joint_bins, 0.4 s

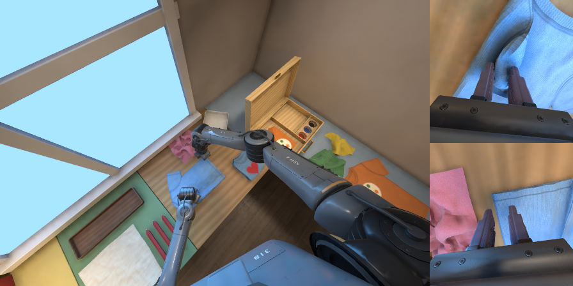R joints 56 5 -91 42 -61 -19 13, 506 -76 68, 0 0 -100, -94 -34 0, 26. L joints -9 4 -33 88 10 -78 -26, 307 74 31, 0 0 -100, 75 66 0, 26. Torso joints 622. Base. Head -25 67. Camera 213 -24 952, 36 -17 -92, -42 -91 0

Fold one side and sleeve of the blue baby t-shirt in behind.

128 128 128 128 128 128 128 70 128 128 128 128 128 128 128 49 128 128 128 128 128 128
